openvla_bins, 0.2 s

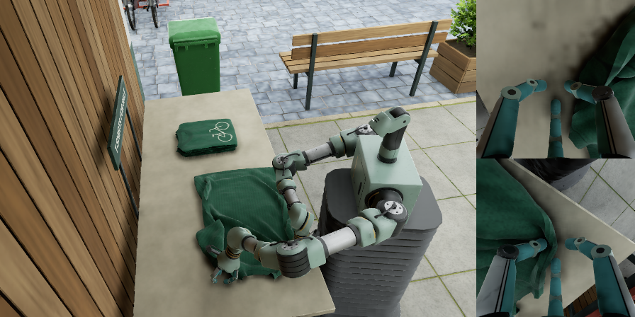R 258 436 1461, 7 85 51, 15 50 -85, 34, tips 0 -25 146, 22 13 147, -22 12 146. L -71 479 1426, -33 78 53, -18 -60 78, 34, tips 0 25 147, 21 -13 147, -21 -13 147. Base. Camera 2117, -4 -76 -65

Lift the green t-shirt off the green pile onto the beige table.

127 119 122 128 128 128 64 128 127 128 128 128 128 127 129 128 128 122 123 128 128 128 64 128 130 128 128 128 128 127 128 128 128 128 128
